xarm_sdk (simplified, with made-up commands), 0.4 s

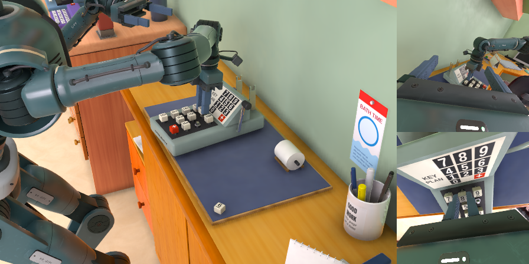R 482 -37 847, -11 -1 -99, 15 -99 0, 18. L 427 172 1039, 68 -73 -7, -73 -68 7, 110. Base. Camera 127 -1144 1524, 25 80 -55, 95 -32 -4
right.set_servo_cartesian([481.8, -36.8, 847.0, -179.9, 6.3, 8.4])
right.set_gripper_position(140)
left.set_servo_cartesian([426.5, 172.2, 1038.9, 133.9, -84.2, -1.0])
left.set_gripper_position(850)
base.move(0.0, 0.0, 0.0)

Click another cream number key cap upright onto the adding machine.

right.set_servo_cartesian([481.2, -36.8, 833.2, -179.9, 6.3, 8.4])
right.set_gripper_position(79)
base.move(-0.1, 0.0, 0.0)
